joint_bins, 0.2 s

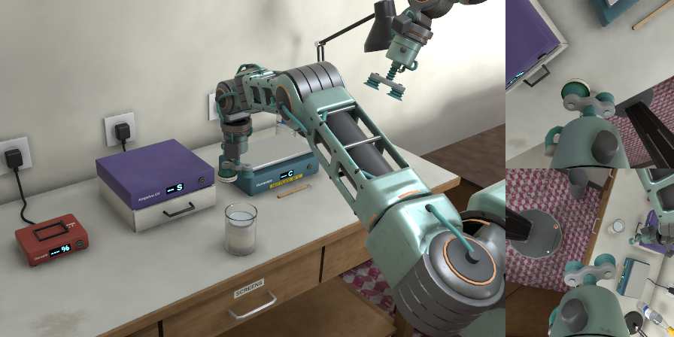R joints 146 27 69 107 47 -46 66, 449 -45 381, 7 41 -91, 81 50 29, 40. L joints 114 -9 12 49 14 -65 132, 706 110 132, -2 -2 -100, -75 -66 3, 0. Torso joints 620. Camera -215 755 760, 70 -53 -48, -59 -81 3

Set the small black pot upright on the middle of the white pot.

128 128 128 128 128 128 128 255 157 137 123 183 97 148 151 0 128
